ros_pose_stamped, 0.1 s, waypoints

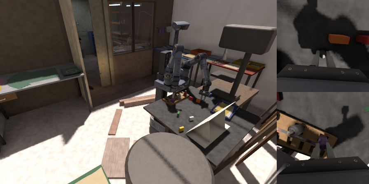R 253 -326 897, 0 0 -100, 39 -92 0, 20. L 473 -25 820, 0 0 -100, -98 -17 0, 20. Base. Camera 989 -1538 1759, -64 58 -51, 67 74 0
right_pose: {position: {x: 0.2526, y: -0.3265, z: 0.8970}, orientation: {x: -0.980, y: -0.197, z: 0.000, w: 0.000}}
right_gripper: {position: 0.0197}
left_pose: {position: {x: 0.4727, y: -0.0246, z: 0.8199}, orientation: {x: -0.766, y: 0.643, z: -0.001, w: 0.001}}
left_gripper: {position: 0.0202}
base: {forward: 0.0000, left: 0.0000, turn_left: 0.000}

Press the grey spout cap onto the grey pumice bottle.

right_pose: {position: {x: 0.2527, y: -0.3267, z: 0.8987}, orientation: {x: -0.979, y: -0.204, z: -0.001, w: 0.000}}
right_gripper: {position: 0.0000}
left_pose: {position: {x: 0.4728, y: -0.0246, z: 0.8201}, orientation: {x: -0.763, y: 0.646, z: -0.001, w: 0.001}}
left_gripper: {position: 0.0000}
base: {forward: 0.0007, left: 0.0008, turn_left: 0.001}
